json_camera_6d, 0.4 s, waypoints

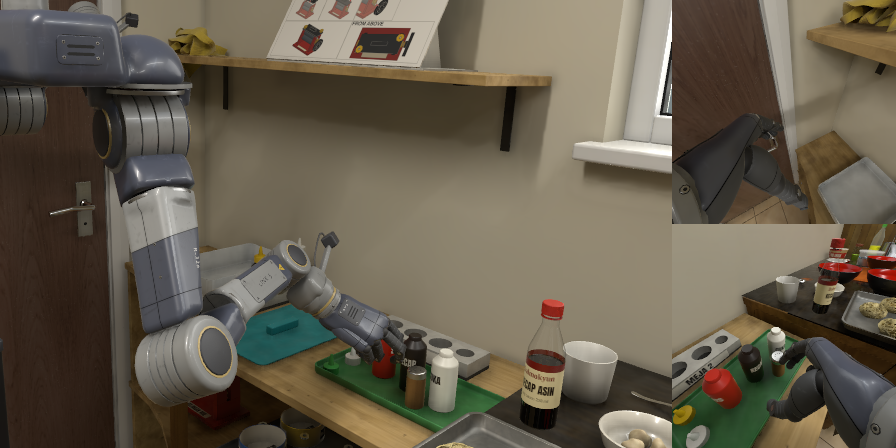R 69 217 1155, 23 69 69, 88 15 -44, 57, tips 15 11 124, 24 82 125, 7 83 125, -10 40 66, -22 39 60. L -501 -280 1554, 33 79 51, 63 22 -75, 96, tips 15 12 123, 21 -106 124, 4 -106 125, -13 -107 122, -28 -104 102. Base. Camera 602, 5 -97 -25
{"right": {"position": [0.069, 0.217, 1.155], "rotation": [0.410, -0.712, 0.570, 0.883, 0.153, -0.445], "gripper": 0.057, "thumb": [0.015, 0.011, 0.124], "index": [0.024, 0.082, 0.125], "middle": [0.007, 0.083, 0.125], "ring": [-0.010, 0.040, 0.066], "little": [-0.022, 0.039, 0.060]}, "left": {"position": [-0.501, -0.280, 1.554], "rotation": [0.703, -0.570, 0.425, 0.629, 0.221, -0.745], "gripper": 0.096, "thumb": [0.015, 0.012, 0.123], "index": [0.021, -0.106, 0.124], "middle": [0.004, -0.106, 0.125], "ring": [-0.013, -0.107, 0.122], "little": [-0.028, -0.104, 0.102]}, "base": [0.000, 0.000, 0.000]}

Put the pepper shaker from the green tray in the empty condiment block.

{"right": {"position": [0.080, 0.219, 1.152], "rotation": [0.523, -0.693, 0.496, 0.792, 0.182, -0.582], "gripper": 0.056, "thumb": [0.015, 0.012, 0.124], "index": [0.024, 0.082, 0.125], "middle": [0.006, 0.082, 0.125], "ring": [-0.010, 0.041, 0.067], "little": [-0.021, 0.039, 0.060]}, "left": {"position": [-0.501, -0.280, 1.554], "rotation": [0.703, -0.570, 0.425, 0.629, 0.221, -0.745], "gripper": 0.096, "thumb": [0.015, 0.012, 0.123], "index": [0.021, -0.106, 0.124], "middle": [0.004, -0.106, 0.125], "ring": [-0.013, -0.107, 0.122], "little": [-0.028, -0.104, 0.102]}, "base": [0.000, 0.000, 0.000]}
